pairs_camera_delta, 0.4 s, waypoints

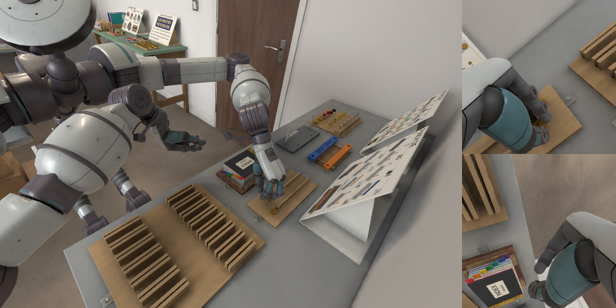R -111 -32 745, 90 19 39, -43 38 82, 4, tips 21 41 153, 24 76 154, 9 54 93. L 110 125 724, -5 79 62, -58 -52 62, 8, tips 20 -41 154, 34 -64 155, 9 -74 154. Base. Camera 584, 6 -78 -62

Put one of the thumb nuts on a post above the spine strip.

R: position x=+0 y=+0 z=+0 grip=+1 thumb thumb_x=+0 thumb_y=+0 thumb_z=+0 index index_x=+0 index_y=+0 index_z=+0 middle middle_x=+0 middle_y=+0 middle_z=+0 | L: position x=-4 y=-74 z=+18 rotation rx=+0.5 ry=-6.4 rz=-4.6 grip=-8 thumb thumb_x=+3 thumb_y=-13 thumb_z=-4 index index_x=-2 index_y=+8 index_z=-3 middle middle_x=+0 middle_y=+4 middle_z=-2 | base forward=+0 left=+0 turn_left=+0.0
